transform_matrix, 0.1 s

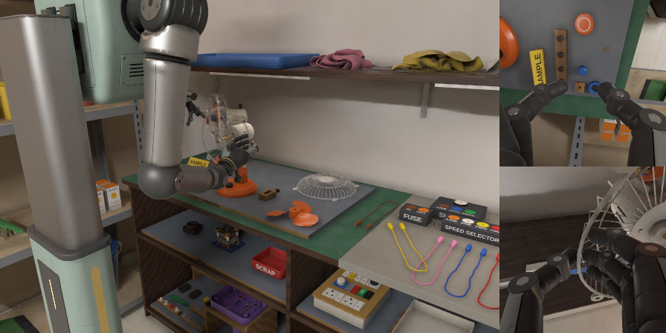R 548 -12 1019, 94 21 25, -20 98 -7, 1, tips 0 -12 145, 23 14 145, 0 7 146, -23 10 145. L 544 341 1046, 8 -1 -100, -100 1 -8, 31, tips 0 25 145, 23 -100 132, 0 -24 146, -23 -103 129. Base. Camera -455 -885 1369, 72 62 -31, 65 -76 -2
right matrix: 0.264 -0.201 0.943 0.548 -0.017 0.977 0.213 -0.012 -0.964 -0.072 0.254 1.019; gripper: 0.001; thumb: 0.000 -0.012 0.145; index: 0.023 0.014 0.145; middle: 0.000 0.007 0.146; ring: -0.023 0.010 0.145
left matrix: -0.010 -0.997 0.081 0.544 -1.000 0.009 -0.007 0.341 0.007 -0.081 -0.997 1.046; gripper: 0.031; thumb: 0.000 0.025 0.145; index: 0.023 -0.100 0.132; middle: 0.000 -0.024 0.146; ring: -0.023 -0.103 0.129
base: 0.000 0.000 0.000

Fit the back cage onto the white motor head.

right matrix: 0.264 -0.201 0.944 0.548 -0.017 0.977 0.212 -0.012 -0.964 -0.072 0.254 1.019; gripper: 0.019; thumb: 0.000 -0.023 0.144; index: 0.023 0.025 0.145; middle: 0.000 0.019 0.146; ring: -0.023 0.020 0.145
left matrix: -0.010 -0.997 0.081 0.544 -1.000 0.009 -0.006 0.341 0.005 -0.081 -0.997 1.047; index: 0.023 -0.103 0.129; ring: -0.023 -0.103 0.128
